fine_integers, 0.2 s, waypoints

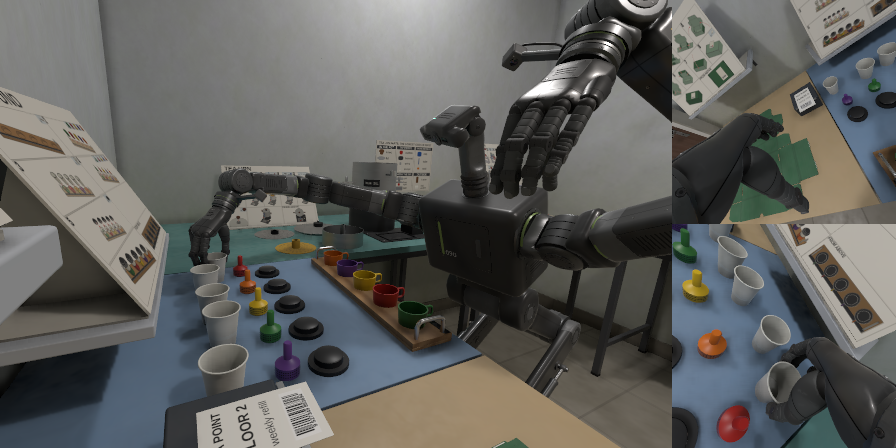R 728 -325 52, 0 0 -100, 87 50 0, 49, tips 15 10 125, 24 75 125, 7 75 125, -10 40 66, -22 40 59. L 516 300 303, 0 -1 -100, -100 0 0, 96, tips 15 12 123, 21 -106 124, 4 -106 125, -13 -107 122, -28 -104 102. Base. Camera 914 475 327, -56 -80 -21, -82 57 3
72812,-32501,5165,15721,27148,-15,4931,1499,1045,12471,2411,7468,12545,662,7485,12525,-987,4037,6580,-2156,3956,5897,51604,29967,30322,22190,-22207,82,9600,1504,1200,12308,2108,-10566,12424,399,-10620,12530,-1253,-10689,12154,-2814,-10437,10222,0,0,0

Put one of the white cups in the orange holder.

72825,-32507,5580,15718,27146,-16,3416,1501,1283,12471,2361,7369,12545,612,7437,12525,-990,4119,6597,-2132,3952,5836,51603,29960,30324,22187,-22204,90,9600,1504,1200,12308,2108,-10566,12423,399,-10620,12530,-1253,-10689,12154,-2814,-10437,10222,7,5,6
